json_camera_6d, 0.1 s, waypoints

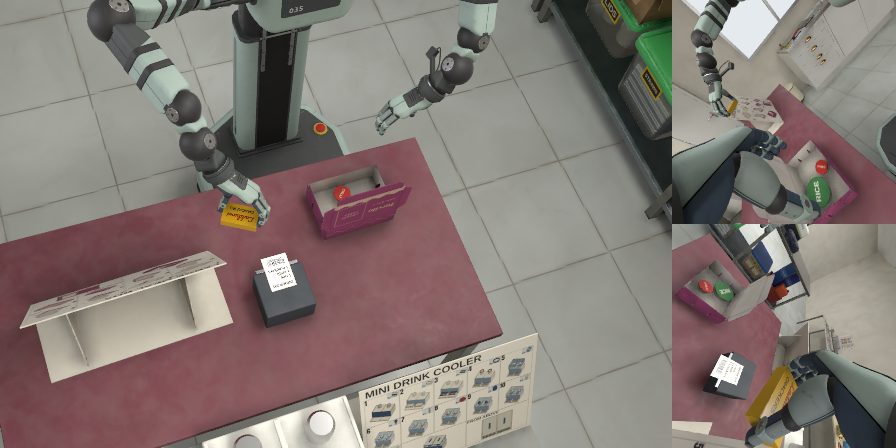R -195 -24 1743, -15 68 71, 98 20 2, 74, tips 13 -6 105, 18 81 105, 3 81 105, -11 80 102. L 137 -242 1924, -17 41 90, 90 -30 30, 74, tips 13 3 104, 18 -81 105, 3 -86 105, -10 -85 102. Base. Camera 1876, 11 -43 -90
{"right": {"position": [-0.195, -0.024, 1.743], "rotation": [0.128, -0.703, 0.700, 0.980, 0.199, 0.021], "gripper": 0.074, "thumb": [0.013, -0.006, 0.105], "index": [0.018, 0.081, 0.105], "middle": [0.003, 0.081, 0.105], "ring": [-0.011, 0.080, 0.102]}, "left": {"position": [0.137, -0.242, 1.924], "rotation": [-0.397, -0.862, 0.316, 0.903, -0.305, 0.303], "gripper": 0.074, "thumb": [0.013, 0.003, 0.104], "index": [0.018, -0.081, 0.105], "middle": [0.003, -0.086, 0.105], "ring": [-0.010, -0.085, 0.102]}, "base": [0.000, 0.000, 0.000]}

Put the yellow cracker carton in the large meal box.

{"right": {"position": [-0.171, -0.036, 1.787], "rotation": [0.209, -0.684, 0.699, 0.961, 0.275, -0.018], "gripper": 0.059, "thumb": [0.012, 0.002, 0.107], "index": [0.018, 0.077, 0.106], "middle": [0.003, 0.079, 0.105], "ring": [-0.010, 0.077, 0.102]}, "left": {"position": [0.146, -0.230, 1.927], "rotation": [-0.476, -0.859, 0.191, 0.836, -0.373, 0.403], "gripper": 0.055, "thumb": [0.012, -0.009, 0.104], "index": [0.018, -0.070, 0.105], "middle": [0.003, -0.075, 0.105], "ring": [-0.010, -0.074, 0.102]}, "base": [0.000, 0.000, 0.001]}
